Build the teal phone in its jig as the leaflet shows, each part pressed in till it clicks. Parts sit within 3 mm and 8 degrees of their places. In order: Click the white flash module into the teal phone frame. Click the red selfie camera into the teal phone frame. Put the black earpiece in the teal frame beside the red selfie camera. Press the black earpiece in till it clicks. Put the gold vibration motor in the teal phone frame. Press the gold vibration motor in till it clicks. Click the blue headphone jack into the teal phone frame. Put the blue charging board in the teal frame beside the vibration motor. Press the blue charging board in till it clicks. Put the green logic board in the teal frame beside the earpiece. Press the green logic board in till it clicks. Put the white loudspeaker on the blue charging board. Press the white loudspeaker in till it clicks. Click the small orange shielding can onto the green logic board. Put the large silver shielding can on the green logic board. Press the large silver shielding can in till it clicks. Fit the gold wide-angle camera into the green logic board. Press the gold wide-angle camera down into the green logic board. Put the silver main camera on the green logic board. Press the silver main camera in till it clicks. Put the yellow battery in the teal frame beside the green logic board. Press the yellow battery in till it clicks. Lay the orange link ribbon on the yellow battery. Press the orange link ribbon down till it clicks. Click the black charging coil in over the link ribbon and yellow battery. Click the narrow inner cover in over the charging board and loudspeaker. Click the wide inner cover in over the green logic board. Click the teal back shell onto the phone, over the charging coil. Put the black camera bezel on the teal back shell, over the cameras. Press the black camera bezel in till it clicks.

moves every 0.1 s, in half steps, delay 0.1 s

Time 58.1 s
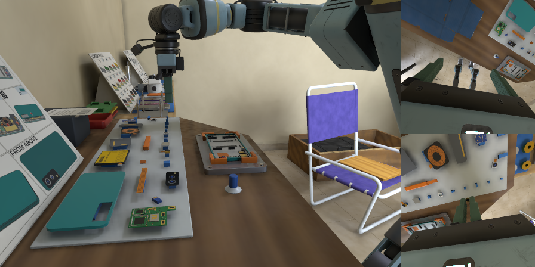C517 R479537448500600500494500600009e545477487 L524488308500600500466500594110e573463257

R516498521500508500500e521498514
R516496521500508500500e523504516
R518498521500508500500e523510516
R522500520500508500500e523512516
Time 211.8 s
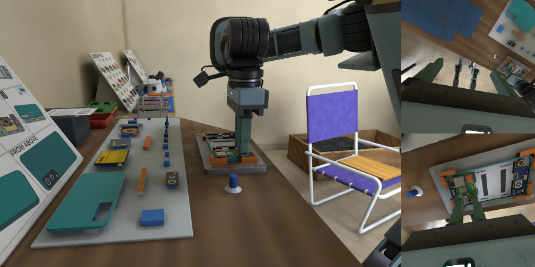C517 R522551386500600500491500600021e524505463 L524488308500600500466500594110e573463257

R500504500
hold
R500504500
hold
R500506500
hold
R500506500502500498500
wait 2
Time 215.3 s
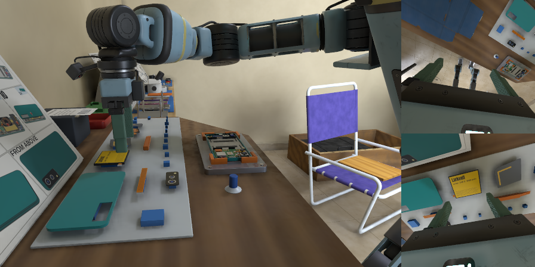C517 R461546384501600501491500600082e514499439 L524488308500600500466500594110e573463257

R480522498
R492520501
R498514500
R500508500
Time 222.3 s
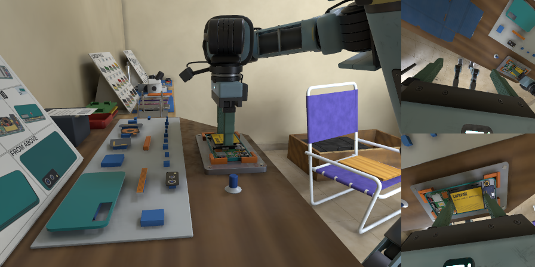C517 R514550401500600501491499600070e533501476 L524488308500600500466500594110e573463257

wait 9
R500502500
hold
R502504500498502500500
R502504498
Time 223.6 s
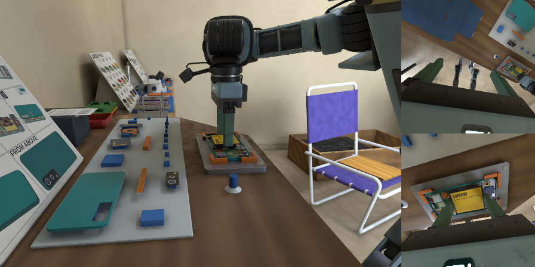C517 R514550401500600501491500600070e533501476 L524488308500600500466500594110e573463257

R500504500500500500500
hold
hold
hold
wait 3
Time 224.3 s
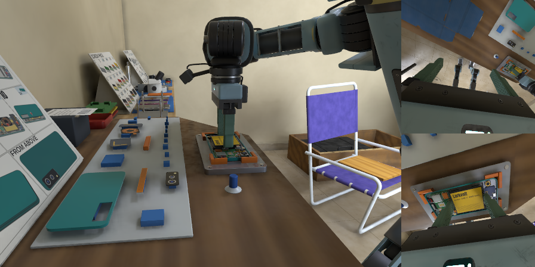C517 R514551401500600500491500600070e533501476 L524488308500600500466500594110e573463257

R500502500
hold
R500502500
R500500500500500500505
hold
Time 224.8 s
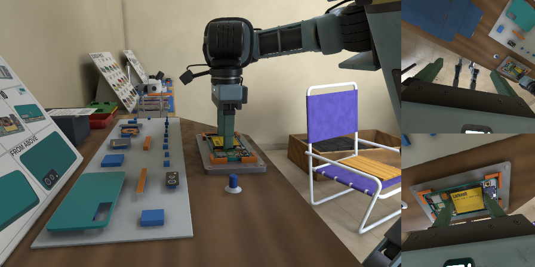C517 R514551401500600500491500600072e533501476 L524488308500600500466500594110e573463257

hold
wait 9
R500498500500500500497
R500496500
R500496500500500500497
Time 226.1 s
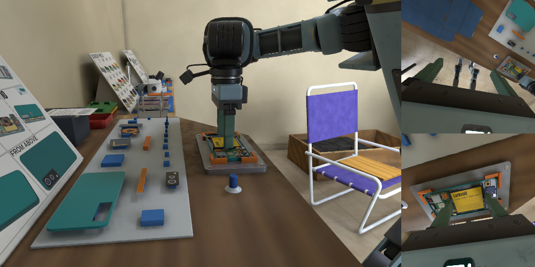C517 R514551401500600500491500600072e533501476 L524488308500600500466500594110e573463257

R502498498
R502500496500500500497
R500502498
R500504500500500500497
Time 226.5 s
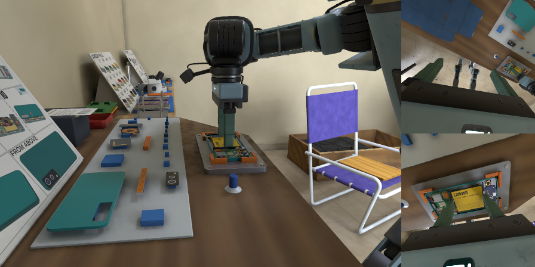C517 R515550401500600500491500600066e533501475 L524488308500600500466500594110e573463257

hold
R500500500500500500497
R500500500
R500500500500500500497
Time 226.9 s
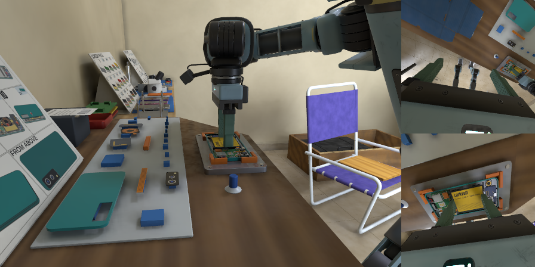C517 R515551401500600500491500600060e533501475 L524488308500600500466500594110e573463257

hold
R500500500500500500497
hold
R500500500500500500497
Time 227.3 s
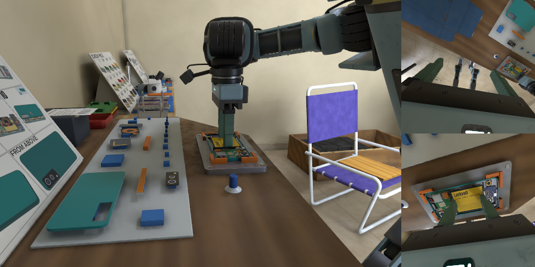C517 R515551401500600500491500600054e533501475 L524488308500600500466500594110e573463257

R500502500
R500502500500500500497
hold
R500502500500500500497
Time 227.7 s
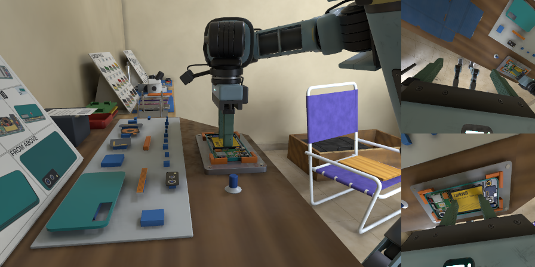C517 R515551401500600500491500600048e533501476 L524488308500600500466500594110e573463257

hold
R500502500500500500497
hold
R500502500500500500497
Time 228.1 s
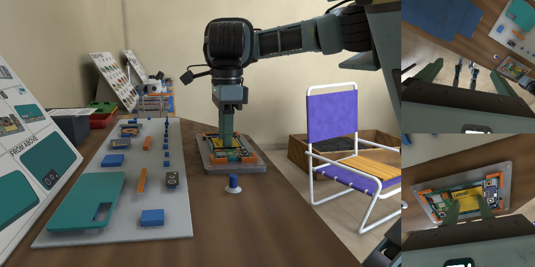C517 R515551401500600500491500600042e533502476 L524488308500600500466500594110e573463257

hold
R500504500500500500497
hold
R500504498500500500497
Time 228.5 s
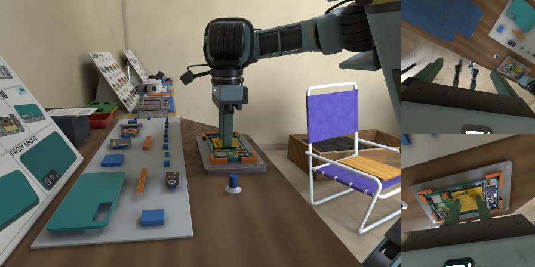C517 R515551401500600500491500600036e533502476 L524487308500600500466500594110e573463257

hold
R500506500
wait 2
R500508500
R500508500500500500497
hold
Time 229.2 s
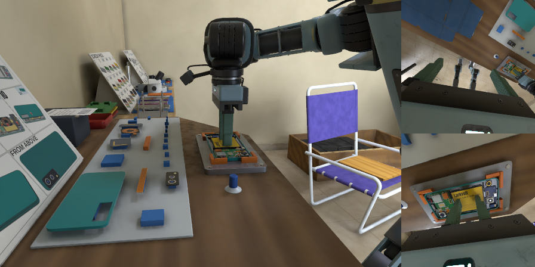C517 R515551401500600500491500600032e533502475 L524487308500600500466500594110e573463257

R500510500
hold
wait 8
R500504500
R500496500
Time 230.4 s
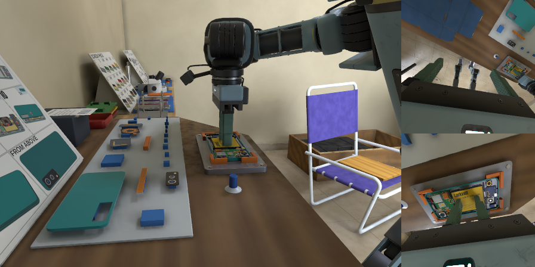C517 R515551400500600500491500600030e533502475 L524487308500600500466500594110e573463257

R498484496
R493472493500500500540
R484472481500500500540
R473476470500500500540
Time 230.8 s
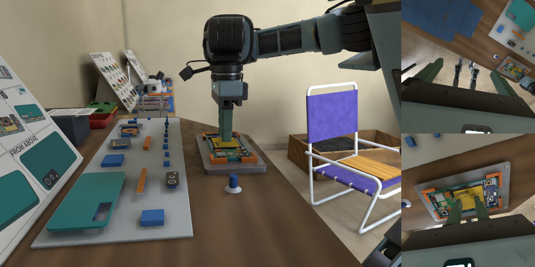C517 R514548400500600500491500600031e532501474 L524487308500600500466500594110e573463257

R460488457500500500540e466498455
R449498446500500500540e461500443
R447502440500500500528
R447502440
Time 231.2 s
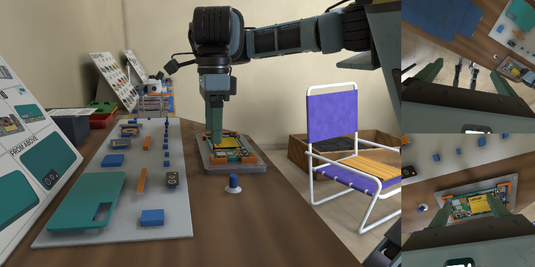C517 R506545391500600500491500600089e525501465 L524487308500600500466500594110e573463257

R445502440
R445502440
R447500440
R447500440
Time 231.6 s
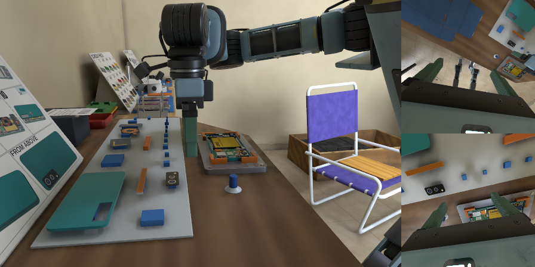C517 R494545377501600500491500600103e518502450 L524487308500600500466500594110e573463257

R447500440
R449502440
R456508450e489490439
R465514461
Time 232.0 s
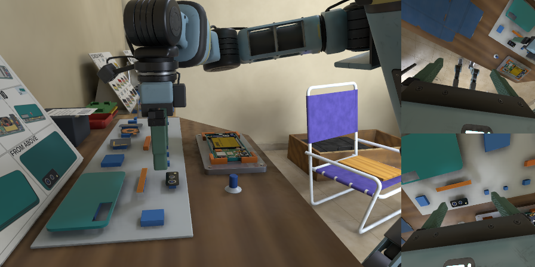C517 R482546364501600500491500600103e513502433 L524487308500600500466500594110e573463257

R474518474
R485524485
R493520493
R498514498
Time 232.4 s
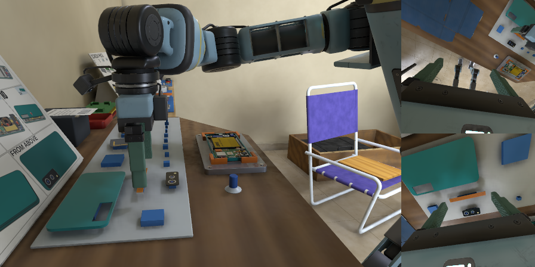C517 R476550358501600500491500600103e512502425 L524488308500600500466500594110e573463257

hold
hold
R500500500
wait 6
R500502500
hold
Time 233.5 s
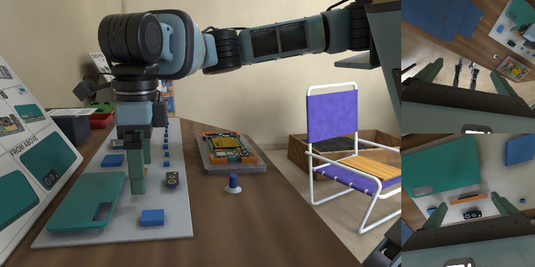C517 R476551357500600500491500600103e513503425 L524488308500600500466500594110e573463257

R500504500
R498504500
R498506500
hold
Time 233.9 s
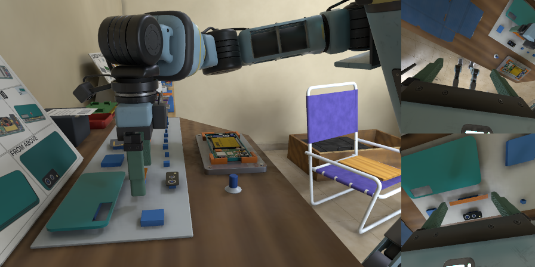C517 R476552358500600500491500600103e513503425 L524488308500600500466500594110e573463257

R500504500
hold
hold
hold
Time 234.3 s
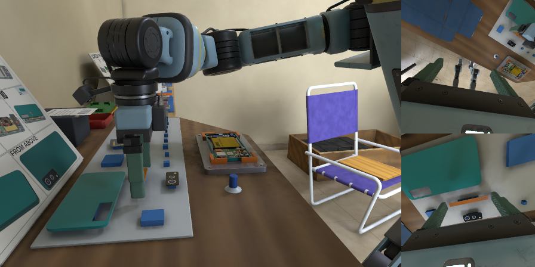C517 R476553358500600500491500600103e513504425 L524488308500600500466500594110e573463257

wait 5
R500500500500498500497
hold
R500500500500500500497
hold
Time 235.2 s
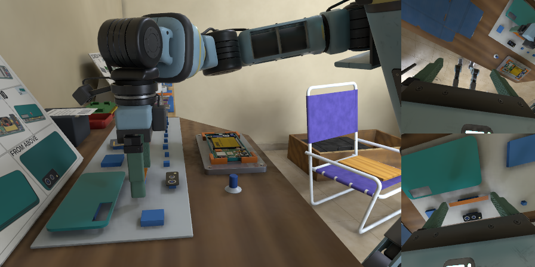C517 R476553358500600500490500600100e513504425 L524488308500600500466500594110e573463257

R500500500500500500497
hold
R500500500500500500497
hold
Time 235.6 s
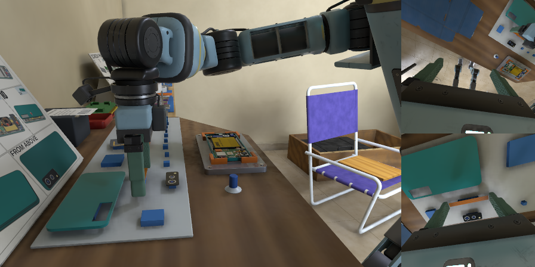C517 R476553358500600500490500600091e513504425 L524488308500600500466500594110e573463257

R500500500500500500497
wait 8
R500494500
R500488502
R502478504
R507470507
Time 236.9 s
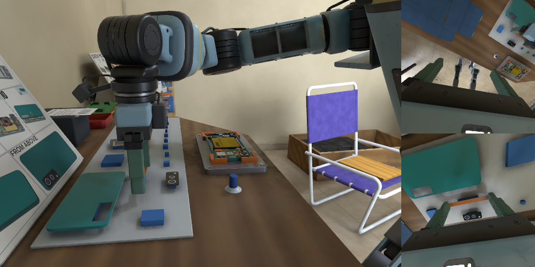C517 R476552358500600500490500600091e513503425 L524488308500600500466500594110e573463257

R515468517
R524474528
R538484545
R547494556e512500571
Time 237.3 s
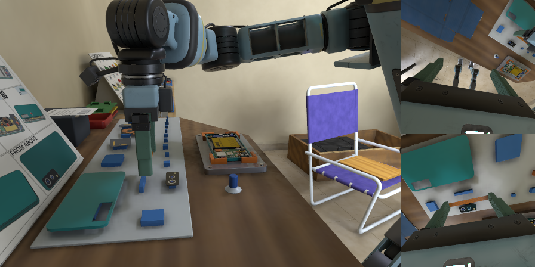C517 R479545361500600500490500600091e513501430 L524488308500600500466500594110e573463257

R551498562e517500577
R553498562e520502573
R553500560e524504572
R553500560e526500568
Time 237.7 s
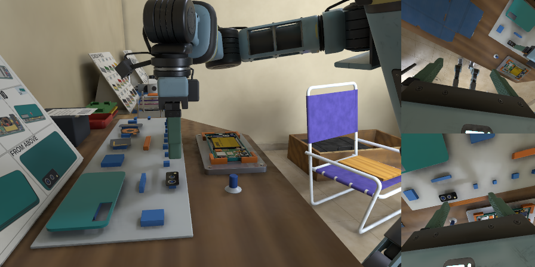C517 R490544374499600500490500600091e516501446 L524487308500600500466500594110e573463257

R553500562e530496570
R551498562
R551498560
R551500558
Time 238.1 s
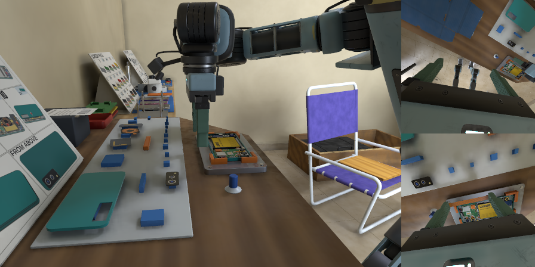C517 R502544388500600500491500600091e523501461 L524487308500600500466500594110e573463257

R544506550
R536512541
R522520526
R511524515
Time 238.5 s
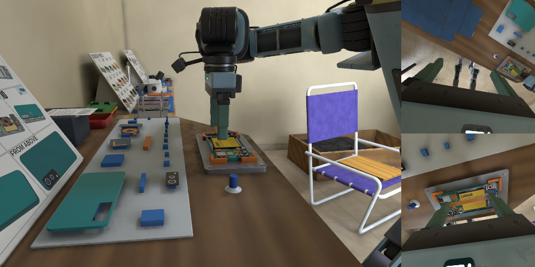C517 R511545399500600500490500600091e531500473 L524488308500600500466500594110e573463257

R504522506
R502516502
R500508500
hold
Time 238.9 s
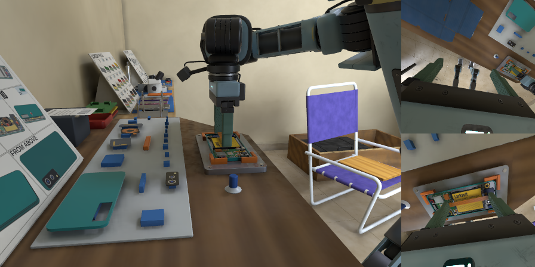C517 R513550401500600500490500600091e533501475 L524488308500600500466500594110e573463257

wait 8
R500502500
hold
R500504500
R500504500
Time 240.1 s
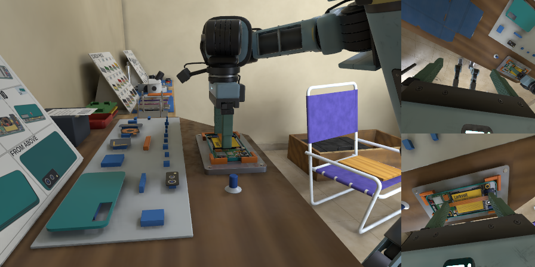C517 R513550401500600500490500600091e533501475 L524488308500600500466500594110e573463257

R500504500
R498504500
hold
hold
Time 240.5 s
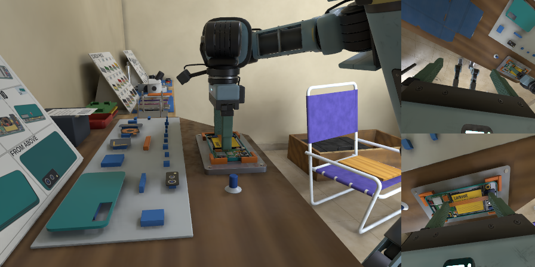C517 R513551401500600500490500600091e533501475 L524488308500600500466500594110e573463257

hold
R500500500
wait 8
R502500500
hold
R500500500
hold
hold
hold
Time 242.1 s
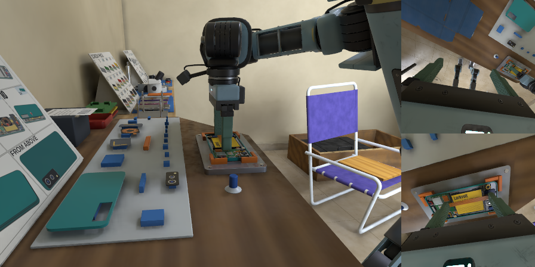C517 R513551401500600500490500600091e533502475 L524488308500600500466500594110e573463257

hold
hold
hold
R500500500500500500506
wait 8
R500498500500500500497
